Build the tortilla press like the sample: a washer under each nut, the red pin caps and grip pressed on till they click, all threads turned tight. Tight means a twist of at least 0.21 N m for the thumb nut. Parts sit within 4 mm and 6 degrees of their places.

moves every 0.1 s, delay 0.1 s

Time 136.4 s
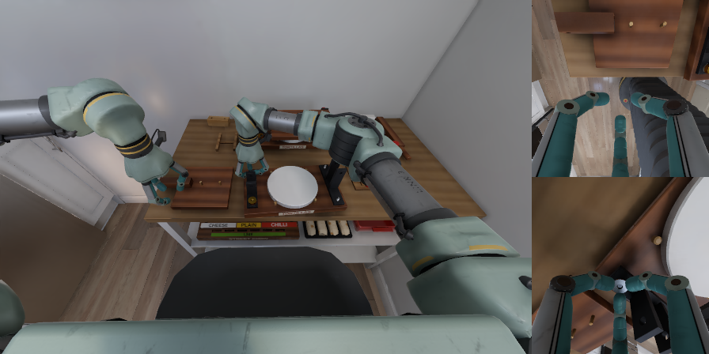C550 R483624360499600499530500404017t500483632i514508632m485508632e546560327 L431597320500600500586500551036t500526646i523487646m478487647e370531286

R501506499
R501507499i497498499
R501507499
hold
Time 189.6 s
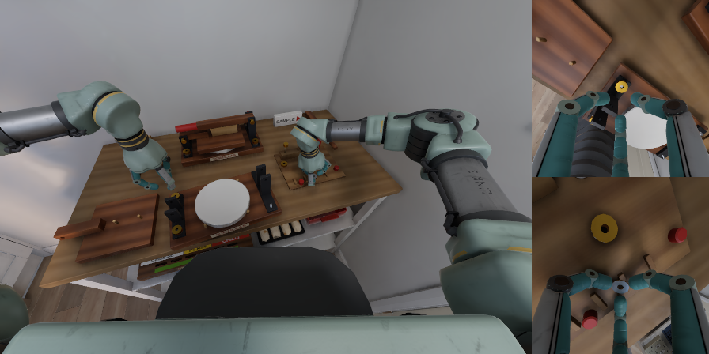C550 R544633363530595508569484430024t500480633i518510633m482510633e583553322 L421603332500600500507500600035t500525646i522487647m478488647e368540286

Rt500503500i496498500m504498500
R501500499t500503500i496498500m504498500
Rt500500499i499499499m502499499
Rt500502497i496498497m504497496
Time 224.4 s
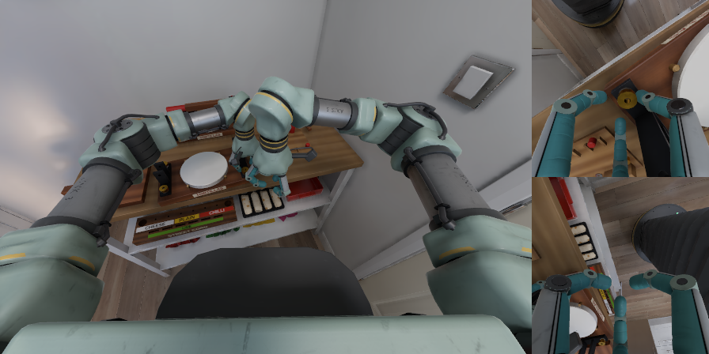C550 R501598326500600500454500411028t500478632i519511632m481511632e569553326 L480623367500600500403500477047t500533647i526484647m473485647e424560323

L523499508t500494498
L524499498
L523499488
L516499479t500496499
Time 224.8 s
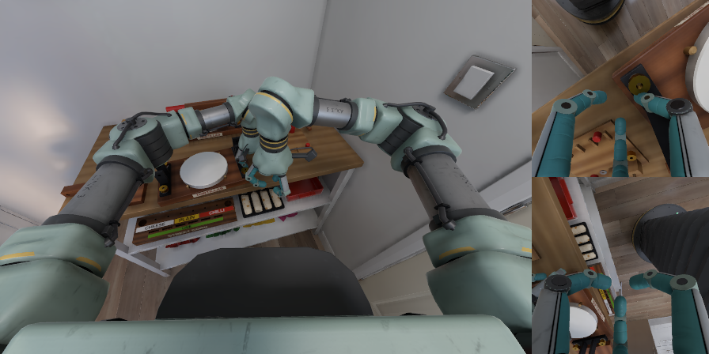C551 R500598325500600500454500411028t500478632i519511632m481511632e569553325 L486623369500600500402500478044t500529646i526484647m473485647e431560324

L508499473
L498499474t500502501
L489499478t500504501
L482500486
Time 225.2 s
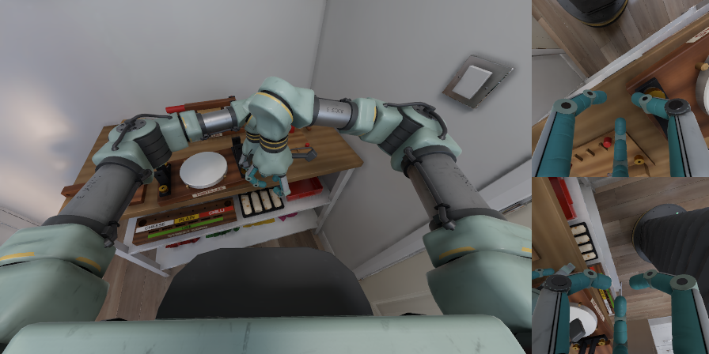C550 R500598325500600500454500411028t500478632i519511632m481511632e569553326 L489623363500600500403500478043t500527646i526484647m473485647e430561324

L478499494
L478499503t500503501
L482498510t500503501
L486498512
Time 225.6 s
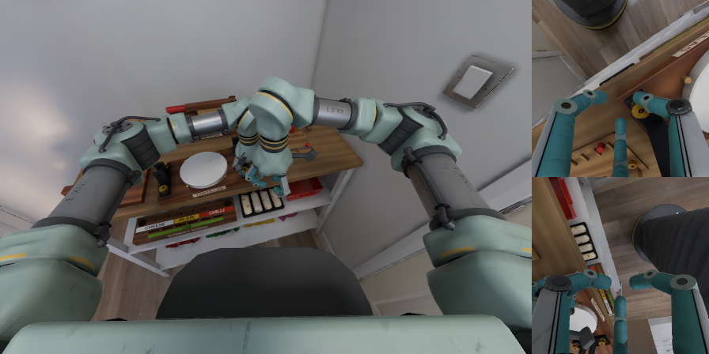C550 R500598326500600500454500411028t500478632i519511632m481511632e569553326 L483623361500600500403500477045t500530646i526484647m473485647e424561323

L492499511
L497499506
hold
hold
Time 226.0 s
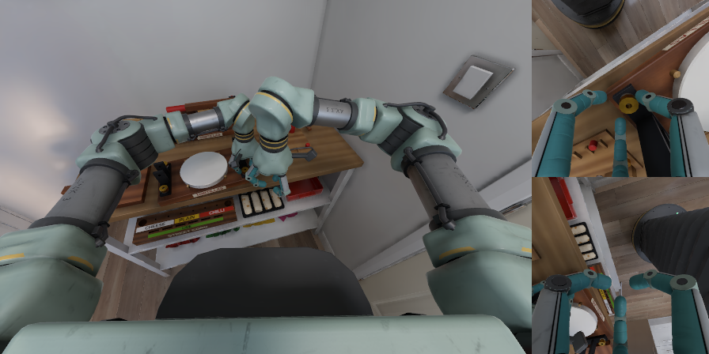C551 R501598326500600500454500411028t500478632i519511632m481511632e569553325 L480623364500600500403500477047t500533647i526484647m473485647e423561323

Lt500498500
hold
L500498502t500497499
L501499509t500496499
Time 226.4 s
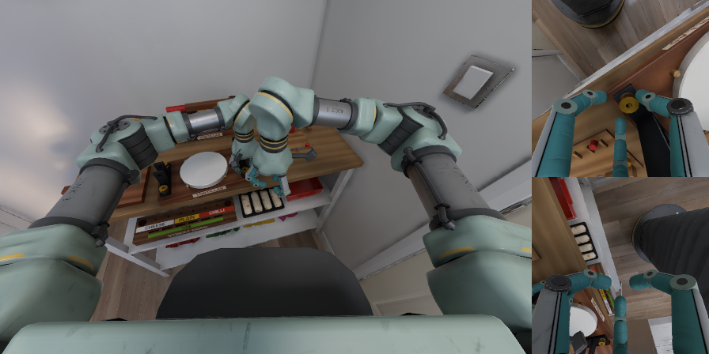C551 R500598325500600500454500411028t500478632i519511632m481511632e569553325 L480623364500600500403500478047t500533647i526484647m473485647e423560323

L504499514
L510499516t500496499
L516498514
L523498508
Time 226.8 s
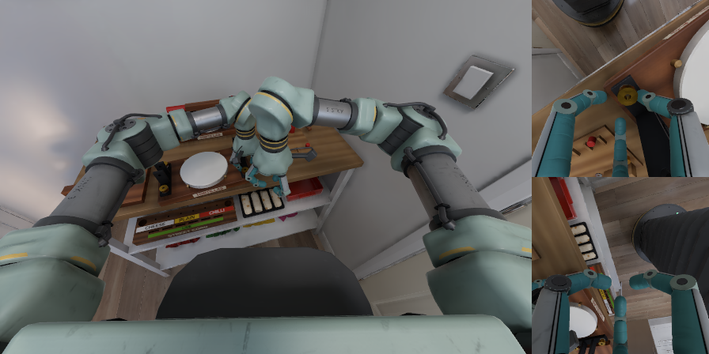C551 R501598326500600500454500411028t500478632i519511632m481511632e569553326 L481623368500600500403500477047t500533647i526484647m473485647e426560324

L524498498t500494498
L523499487
L516499478500500500500t500494498
L509499472500500500500t500498500
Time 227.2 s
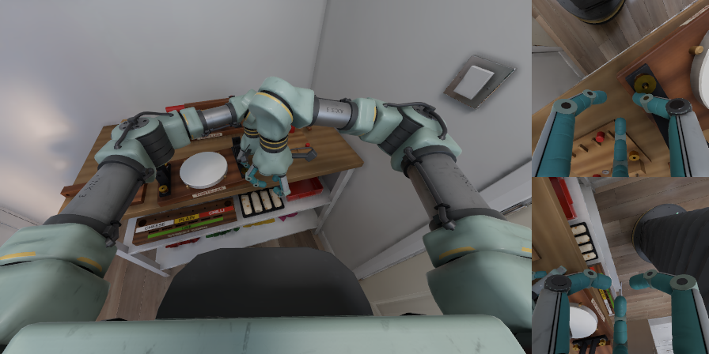C551 R500598325500600500454500411028t500478632i519511632m481511632e569553325 L488623368500600500402500478043t500527645i526484647m473485647e432560324

L498499474t500501501
L489499478t500503501
L482500486t500504501
L478500494
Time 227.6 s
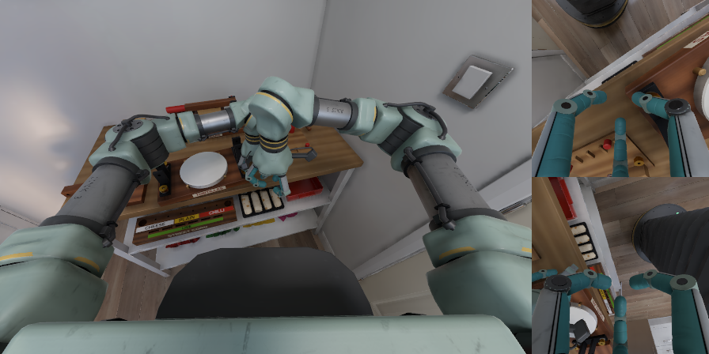C550 R500598326500600500454500411028t500478632i519511632m481511632e569553326 L488623361500600500402500478044t500528646i526484647m473485647e428561324

L478499503
L482499510t500502501
L487498512t500503501
L492498510
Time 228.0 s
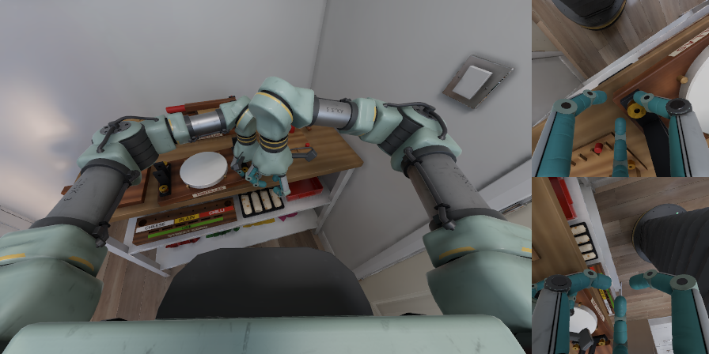C550 R500598326500600500454500411028t500478632i519511632m481511632e569553326 L481623362500600500403500478046t500531647i526484647m473485647e423561323

hold
hold
Lt500498499
hold
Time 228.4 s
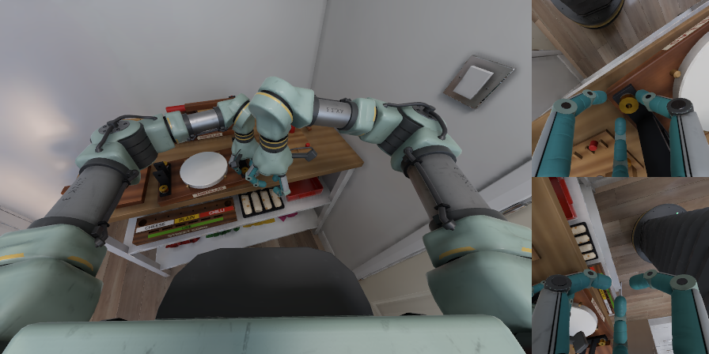C551 R501598326500600500454500411028t500478632i519511632m481511632e569553325 L480623364500600500402500478047t500533647i526484647m473485647e423560323

Lt500497499
L501499503
L501499509t500497499
L505499515t500496499
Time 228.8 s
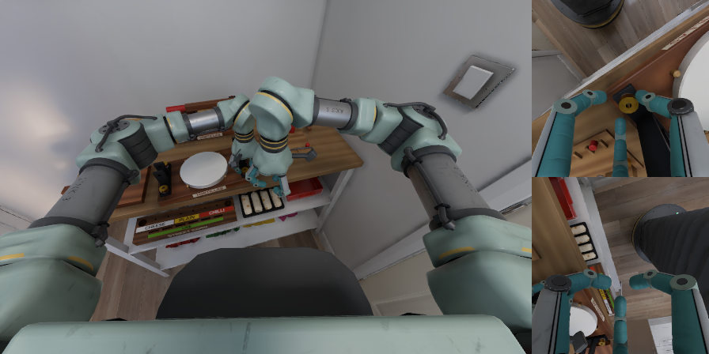C551 R501598325500600500454500411028t500478632i519511632m481511632e569553325 L480623364500600500402500478047t500533647i526484647m473485647e423560323

L510498517
L516498514t500495499
L522499508
L524499498t500494499
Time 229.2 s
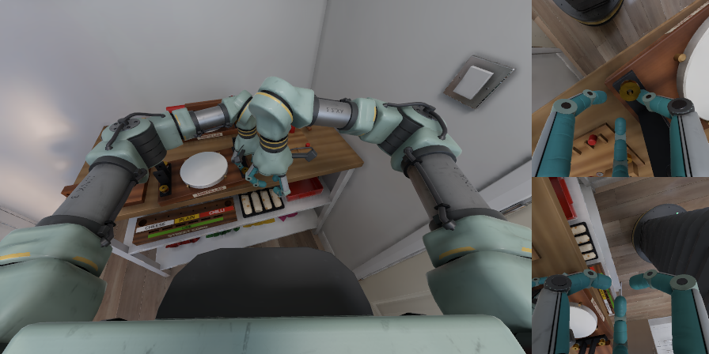C551 R501598326500600500454500411028t500478632i519511632m481511632e569553325 L483623369500600500402500478047t500533647i526484647m473485647e428560324

L523499487
L516498479t500495499
L508499473t500498499
L498499473t500501500
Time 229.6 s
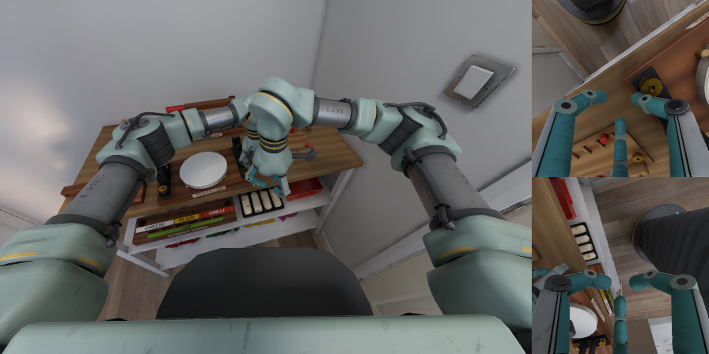C551 R500598325500600500454500411028t500478632i519511632m481511632e569553325 L489623366500600500402500479043t500527646i526484647m473485647e432560324

L489499478t500503501
L482499485t500504501
L479499494
L478499503t500504501
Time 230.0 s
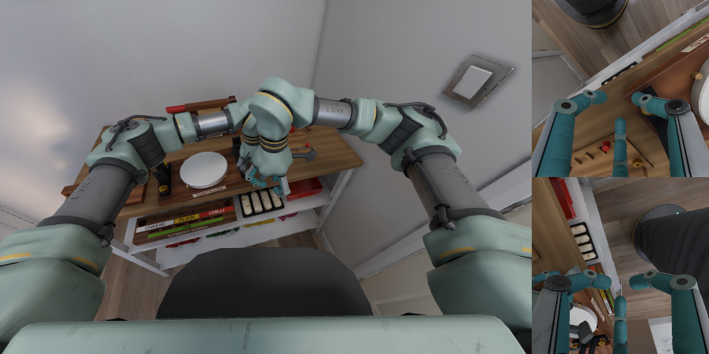C550 R500598326500600500454500411028t500478632i519511632m481511632e569553326 L486623360500600500402500478044t500528646i526484647m473485647e427561324

L482499510t500503501
L486499512t500504501
L491498511t500504501
hold
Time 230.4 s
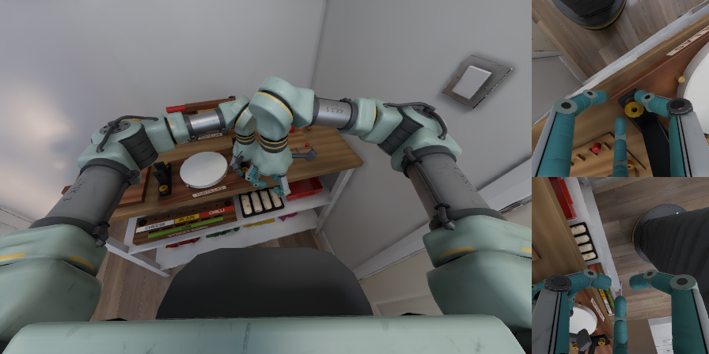C550 R500598326500600500454500411028t500478632i519511632m481511632e569553326 L481623363500600500403500477047t500533647i526484647m473485647e423561323

hold
Lt500499500
Lt500498499
hold
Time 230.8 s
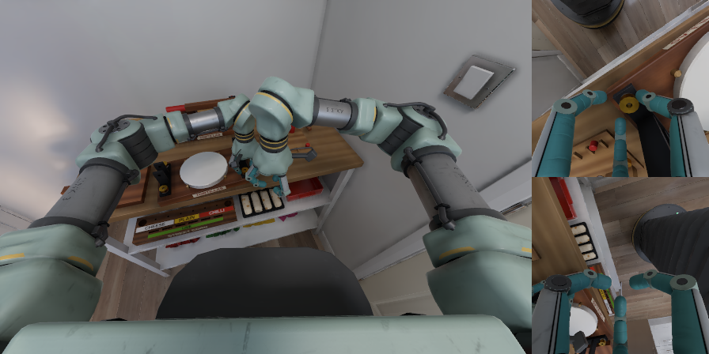C551 R500598325500600500454500411028t500478632i519511632m481511632e569553325 L480623364500600500402500478048t500534647i526484647m473485647e423560323

L498499499500499500500i496503500m504502500
L495499498500498500500t500499500
L492499497500496500500m504502500
L490498496501496500500t500494499i494504498m506503498
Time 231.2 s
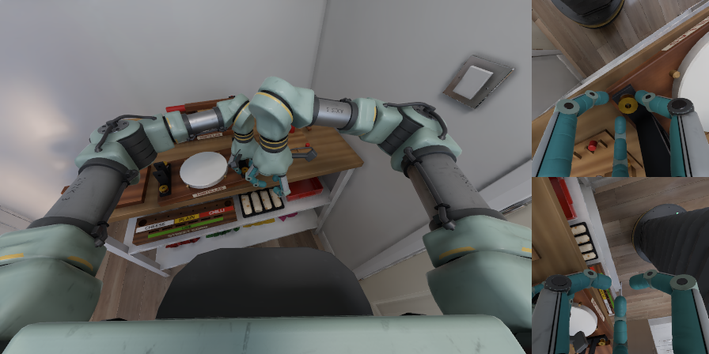C551 R500598325500600500454500411028t500478632i519511632m481511632e569553325 L479623364500600500403500477042t500532647i523487647m476486647e422560323

L491498496501496500500t500485495i485509492m515509493
Lt500497500i500499500m501500500
L497499498t500498500i498501500m502502500
Lt500503503i507496503m495497503
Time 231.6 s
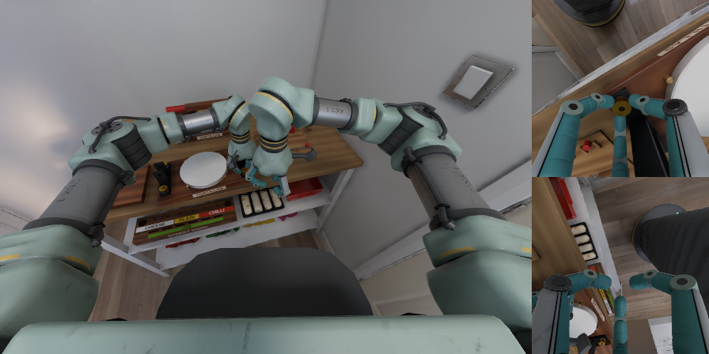C551 R500598325500600500454500411028t500478632i519511632m481511632e569553325 L477623363500600501404500473027t500524645i517490644m482489645e419561322

Lt500494501i503498502
Lt500499500i500500501m500501500
Lt500493497i488507496m511507496
Lt500497500i497502500m503502500
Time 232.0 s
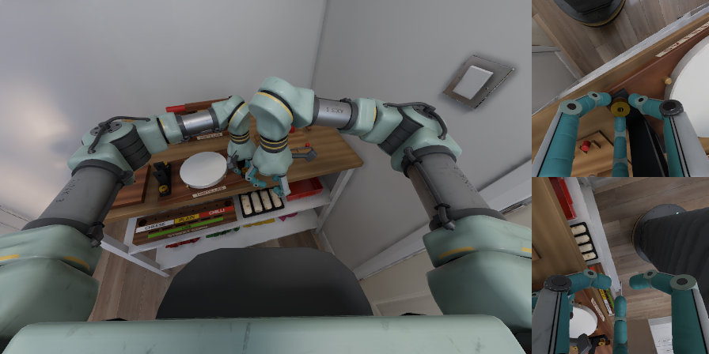C551 R500598325500600500454500411028t500478632i519511632m481511632e569553325 L477623363500600501404500473030t500522646i520488647m480488646e419561322

Li497502501m498499501
Lt500502501i498501500m502501500
Lt500493496i487507493m513507493
Lt500488493i481511488m520511489
Lt500494497i489506494m512507494
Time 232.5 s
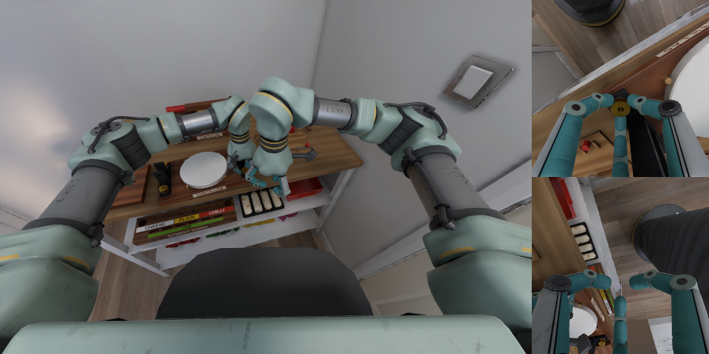C551 R500598325500600500454500411028t500478632i519511632m481511632e569553325 L477623363500600501404500473023t500520646i516491646m482490646e419561322

Lt500493497i487507493m514508493
Lt500491496i484508492m516509492
Lt500490495i483508490m517510490
Lt500488494i480510488m520511489
Lt500486493i478511486m522513487
Lt500485493i477511486m523513486
Lt500484492i476512485m524514485
hold
L500498499500504500500
L499497499499510500500
L499497499499517500500i475510485
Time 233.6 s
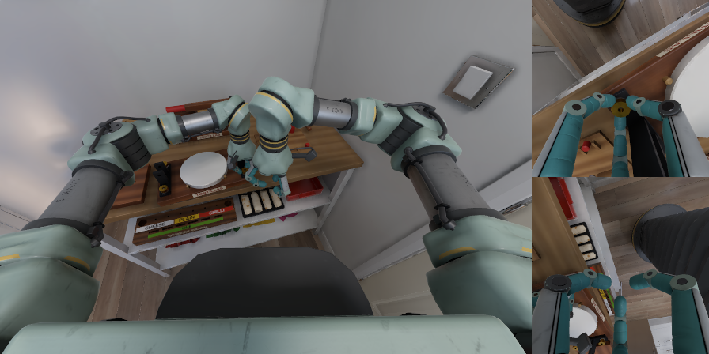C551 R500598325500600500454500411028t500478632i519511632m481511632e569553325 L477623363500600501404500474020t500518645i516493645m483490645e419561322

L499497499499521500500
L499497500500523500500
L499497500500524500500i477513485m526513484
L499497500500524500500
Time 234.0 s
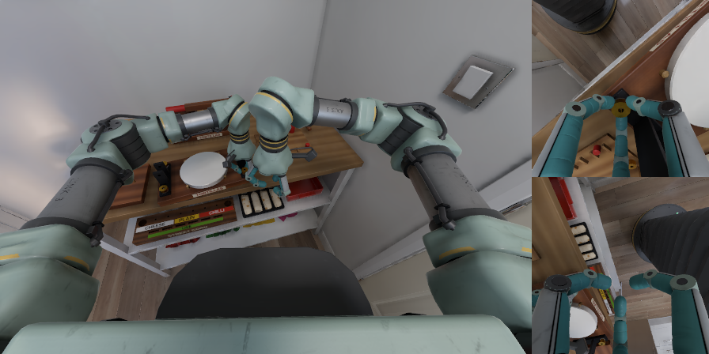C551 R500598325500600500454500411028t500478632i519511632m481511632e569553325 L477623363500600500400500492020t500518645i513490645m481492646e419559322

L499497500500525500500i479514485m527511484
L500497500501525500500
L500497500501525500500
L500497500501525500500
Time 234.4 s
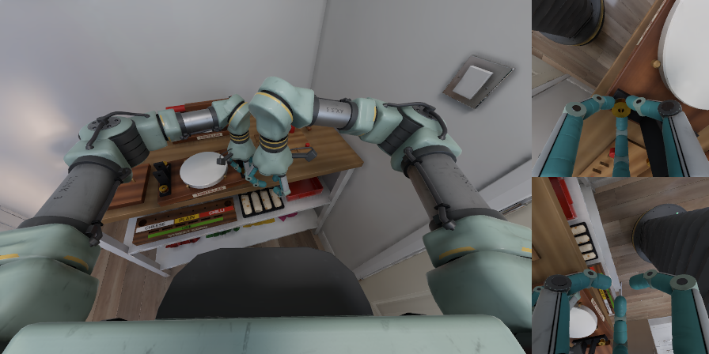C551 R500598326500600500454500411028t500478632i519511632m481511632e569553325 L477623363500600499402500518020t500518645i513491645m481492646e419558322

L500497500500525500500m528510484
L500497500500525500500
L500497500500525500500i480515486m528509484
L501497500500521500500
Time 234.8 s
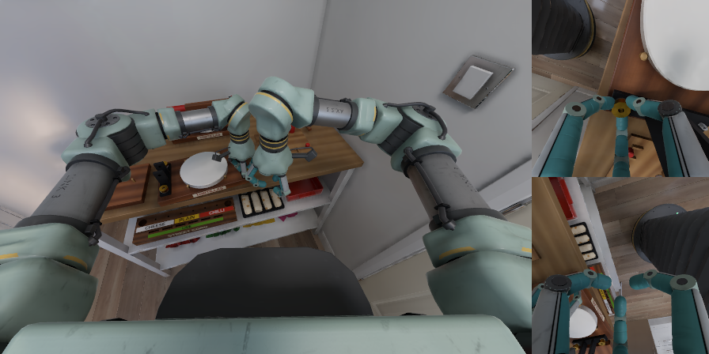C551 R500598326500600500454500411028t500478632i519511632m481511632e569553326 L476623363500600500409500542020t500518645i513490645m481492646e419556322

hold
L501497500500508500500
Li481517486m529508484
hold
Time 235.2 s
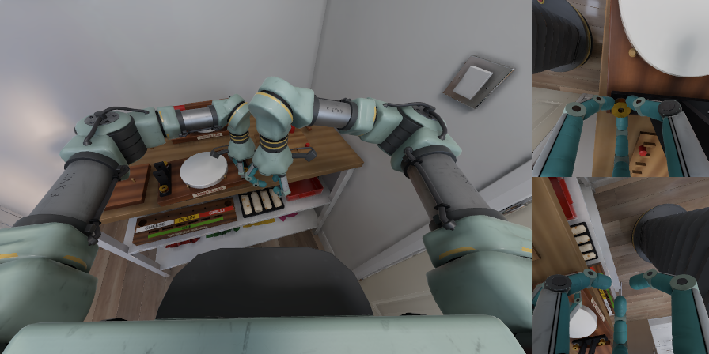C551 R501598326500600500454500411028t500478632i519511632m481511632e569553325 L476623363500600499418500557020t500518645i513490645m481493646e419555323

hold
Lm530507483
L501497499501495500500t500492496i490509494m515505493
L501497499501486500500t500501500i499500500m500501500
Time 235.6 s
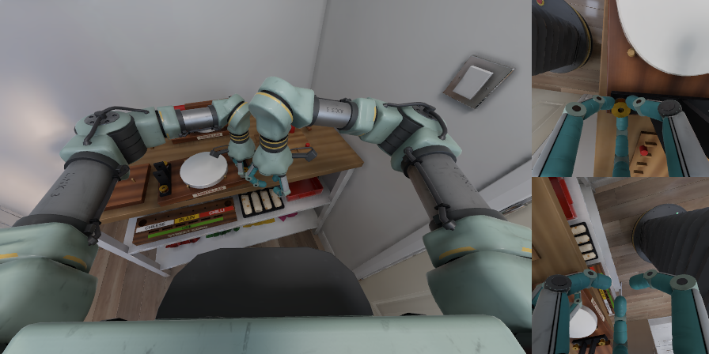C551 R500598326500600500454500411028t500478632i519511632m481511632e569553325 L476623363500600499419500558020t500518645i513490645m481493646e419555323

L502497499501476500500t500502500i501499500m499499500
L502498500501470500500t500503500i502499500m498499500
L502498499500467500500i501499499m498499500
L501499499500466500500i500499499
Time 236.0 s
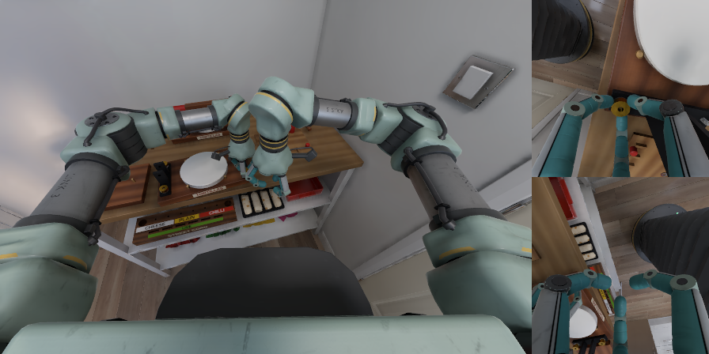C551 R500598326500600500454500411028t500478632i519511632m481511632e569553325 L477623363500600500409500541025t500520645i516489646m479491646e419556322

L501498499500466500500
L501499499501466500500
L501499498501467500500
L501499498501468500500t500499500
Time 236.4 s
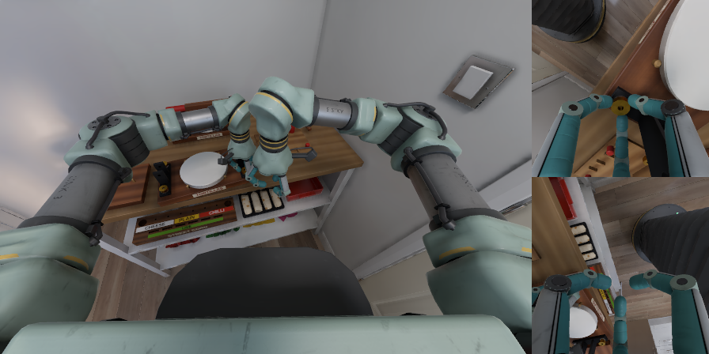C551 R500598325500600500454500411028t500478632i519511632m481511632e569553325 L477623363500600500400500506028t500521645i517488645m478491646e419558322

L500498498500474500500t500504501i499503501m505499500
L500498498500483500500
Lt500503501m505500500
L500499499t500502501i501500500m504502500
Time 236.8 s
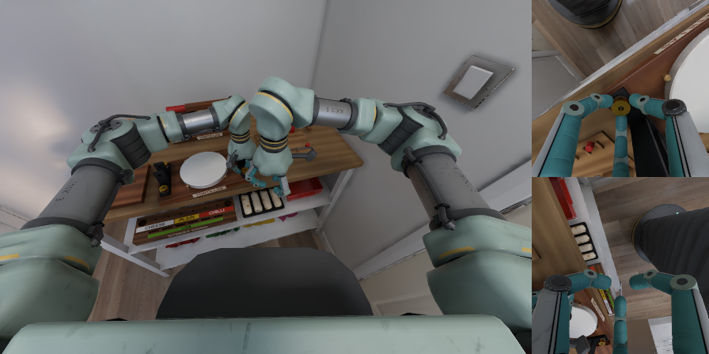C551 R500598325500600500454500411028t500478632i519511632m481511632e569553325 L477623363500600501403500476027t500524646i517490646m481490646e419560322

Lt500498500i496503498m504502498
L500499499t500489496i486509492m514508492
Lt500482492i476514486m522513486
Lt500482491i475514483m524514484
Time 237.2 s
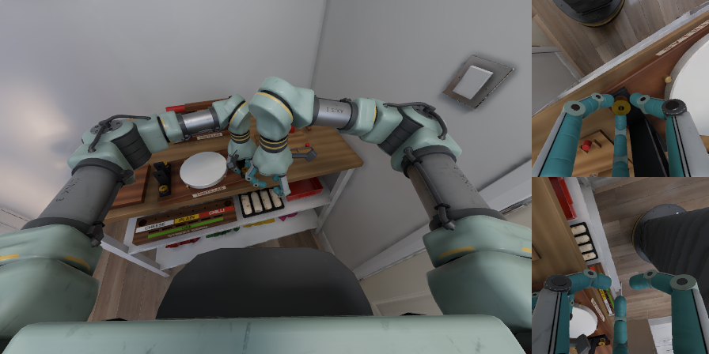C551 R500598325500600500454500411028t500478632i519511632m481511632e569553325 L477623363500600501404500474024t500522645i516491646m483491646e419560322

Lt500485493
Li476512484m525512484
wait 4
L498498499500506500500
L498498499500513500500
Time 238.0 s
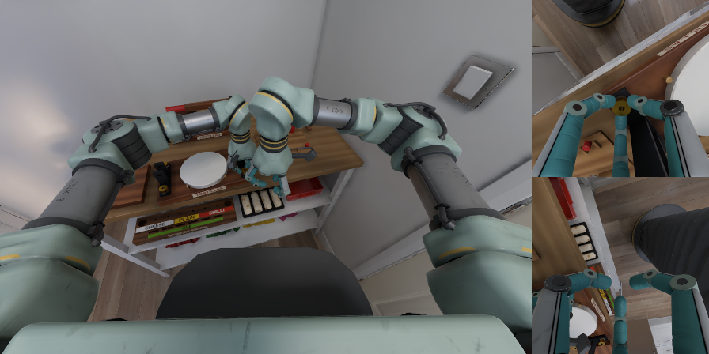C551 R500598325500600500454500411028t500478632i519511632m481511632e569553325 L477623363500600501403500474020t500520644i514493645m484491645e419560322

L497498499500520500500
L498498499500523500500
L498498499500524500500
L498498499500525500500m526510485
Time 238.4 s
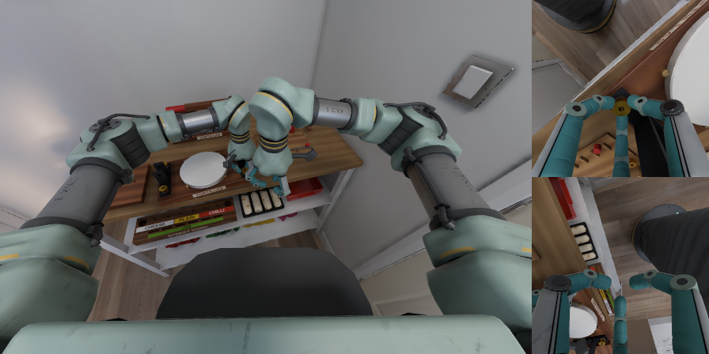C551 R500598325500600500454500411028t500478632i519511632m481511632e569553325 L477623363500600500400500493021t500520644i513490645m482493645e419559322

L498498499500525500500i479516485m528509484
L498498499500525500500
L499498499500525501500i480519484m529506484
L499498498500525501500
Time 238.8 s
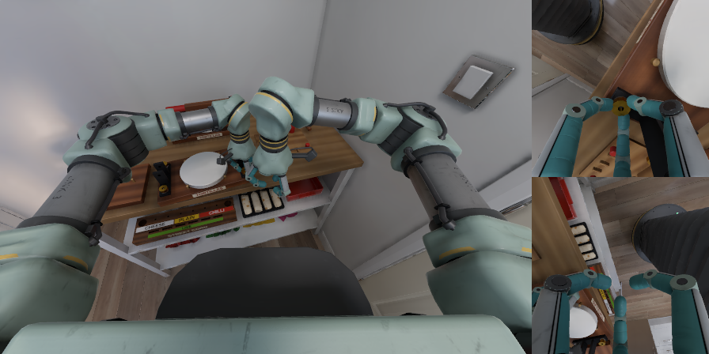C551 R500598325500600500454500411028t500478632i519511632m481511632e569553325 L477623363500600500402500519020t500519644i511487645m482496645e419557322

L499498498500525501500i481522484m530503484
L499498498500525500500i482524484m530501484
L499498498500525500500i483525484m531499484
L499498498500525500500
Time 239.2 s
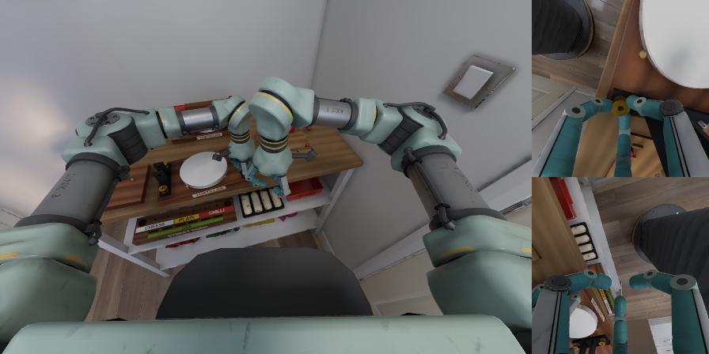C551 R500598325500600500454500411028t500478632i519511632m481511632e569553325 L477623363500600500410499543020t500518644i510486645m482498645e419556322

L499498498500521500500t499487493i484527484m532497484
L499498498500516500500
L499498498500513500500t499487494i485528484m533495484
L499498498500511500500t499487494i485529483m533494484
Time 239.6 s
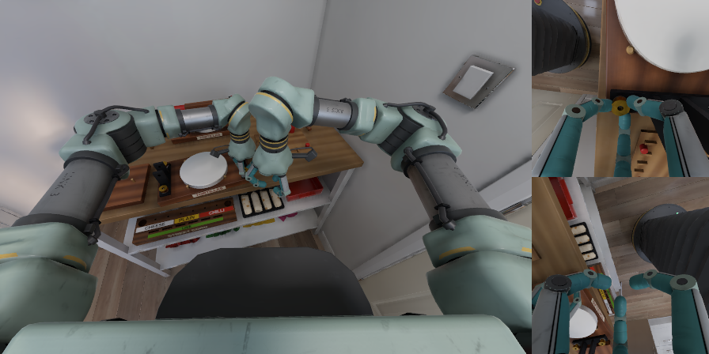C551 R500598325500600500454500411028t500478632i519511632m481511632e569553325 L477623363500600500420500560020t500518644i511486645m482498645e419555322

L499498498500499500500
L499499498t499487493i486531483
Lt499485492i487529483m524507485
Lt499482490i487524485m502519494
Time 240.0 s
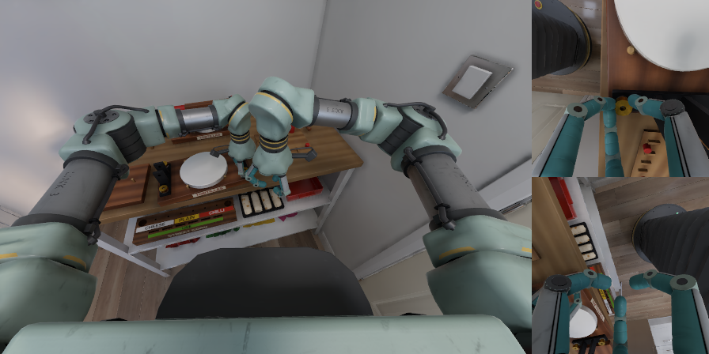C550 R500598326500600500454500411028t500478632i519511632m481511632e569553326 L477623363500600500421500561018t500521645i512492645m504485637e419554323

hold
L500499500500500500500
Lt499483492i483517486m500513498
Lt499484492i482507489m500514497
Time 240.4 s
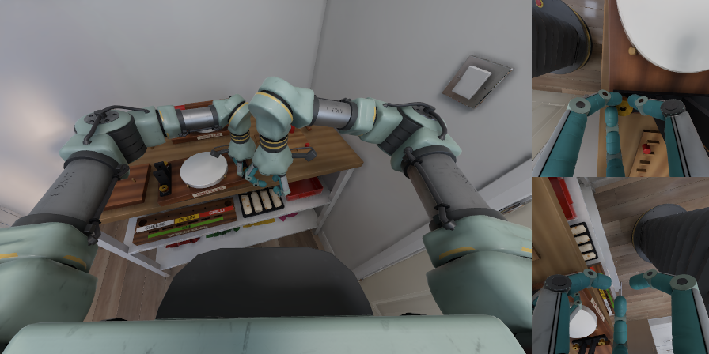C550 R500598326500600500454500411028t500478632i519511632m481511632e569553326 L477623363500600500420500560017t500521645i515503643m505488636e420555323

Lt499484492i481506490m500515497
Lt499483492m503514496
Lt500491497i491503496m502505499
Lt500501500i501501500m499499500
Lt500502500i502500500m497498501
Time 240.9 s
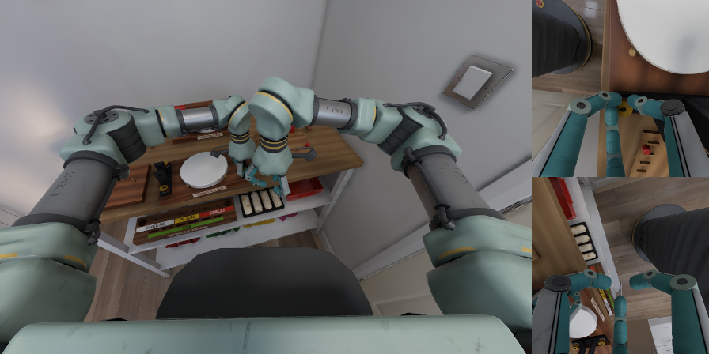C550 R501598326500600500454500411028t500478632i519511632m481511632e569553326 L477623363500600500420500560016t500520645i514501644m506489636e420555323

Lt500504500i503500499m495498501
Lt500503500
L501499499i501500499
Lt500499500m495499502
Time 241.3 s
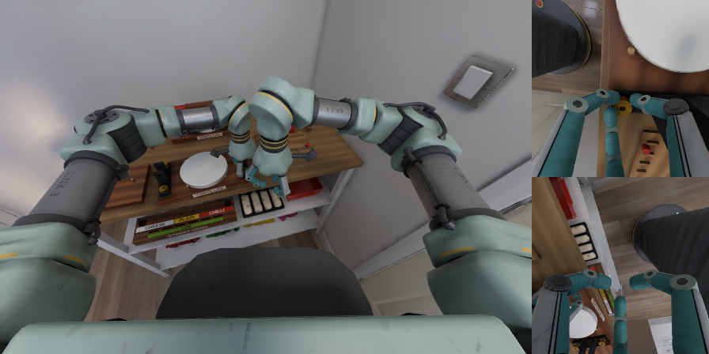C550 R500598326500600500454500411028t500478632i519511632m481511632e569553326 L477623363500600500420500560022t500525645i519501643m504487635e420555323

L500499499t500496500
L500499500501494500500
L499499502501484500500i499500500m496500503
L499499502501474500500m495500503
L499500502500468500500t500498499
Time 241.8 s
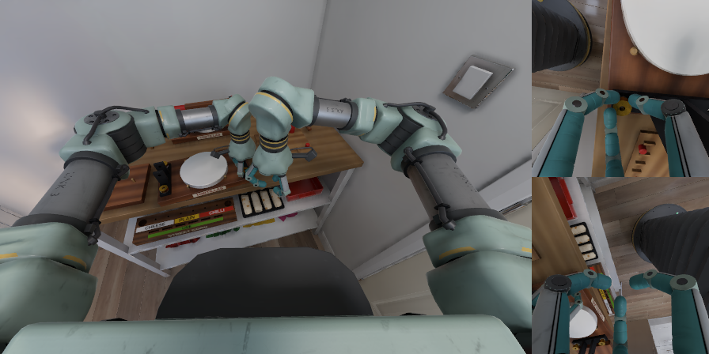C550 R500598326500600500454500411028t500478632i519511632m481511632e569553326 L477623363500600500416500554021t500522645i519501643m504485635e419555323

L499500502500465500500m494502503
L499500502500464500500m493502504
L499500502501464500500
L499500502501464500500m492503504
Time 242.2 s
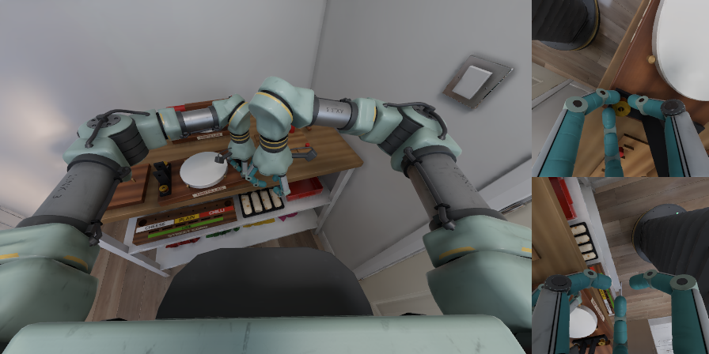C550 R500598326500600500454500411028t500478632i519511632m481511632e569553326 L477623363500600500402500520022t500521645i519502643m505484635e419557323

L499500502501465500500m492504504
L499500502500466500500t500502501i498495501m489505506
L499500502500473500500t500503502i497487503m477507512
L498500503501482500500t500495499i487494498m487511507
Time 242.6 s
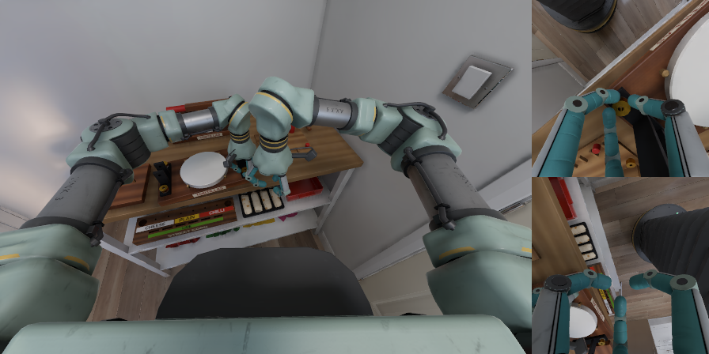C550 R500598326500600500454500411028t500478632i519511632m481511632e569553326 L477623364500600500401500484021t500522645i519500644m504485635e419559323

Lt500485494i479504491m497515501
Lt500480490i476512484m503517495
Li478512485
L495502503500499501500t500480490i477512485m504517495
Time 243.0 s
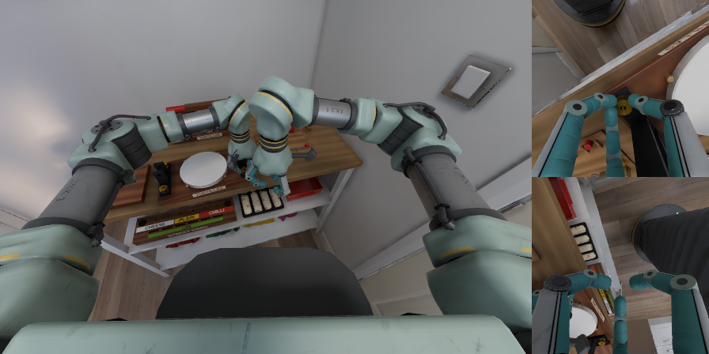C550 R500598326500600500454500411028t500478632i519511632m481511632e569553326 L477623364500600501403501474017t500521645i515494645m505487637e419560323

hold
hold
hold
L493503503501506501500
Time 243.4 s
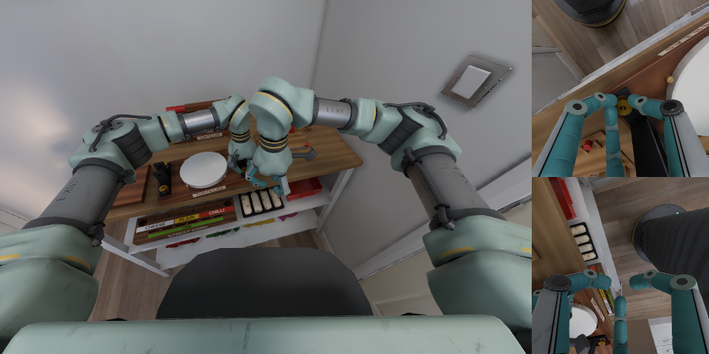C550 R500598326500600500454500411028t500478632i519511632m481511632e569553326 L477623364500600500404500473017t500521645i515495645m506488637e419560323

L492503503501513501500
L491504503501520501500
L492503504500523501500
L492503504501524501500
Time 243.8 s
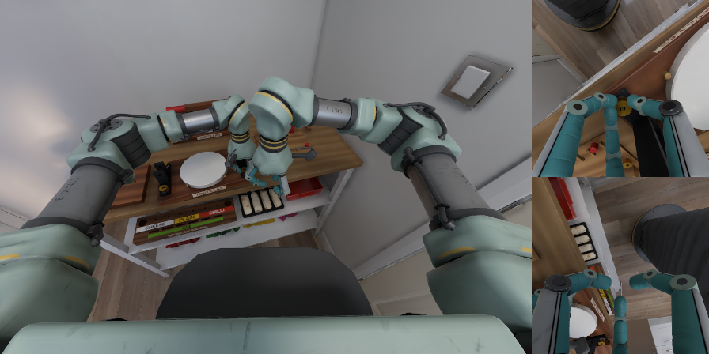C550 R500598326500600500454500411028t500478632i519511632m481511632e569553326 L477623364500600500401500486016t500519645i514495644m506488637e419559323

L493503505501524501500
L493504505501524501500
L493504506501524501500
L494504506501520501500
